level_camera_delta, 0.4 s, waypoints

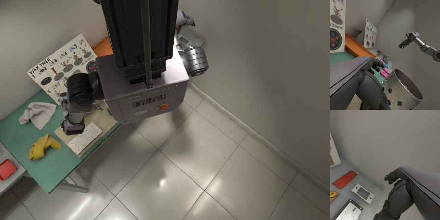R 170 1159 1106, -1 100 6, 62 -4 78, 96, tips 15 -12 123, 26 105 124, 5 106 125, -16 106 122, -40 102 103. L -338 1303 621, 95 24 -17, -19 3 -98, 96, tips 15 21 118, 27 -115 119, 5 -115 120, -17 -115 116, -42 -110 97. Base. Camera 1432, 4 92 39, 100 -4 0

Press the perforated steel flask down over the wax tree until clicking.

R500500499 L430470510t500501500i500500500m500500500r500500500l500501500 B500500500
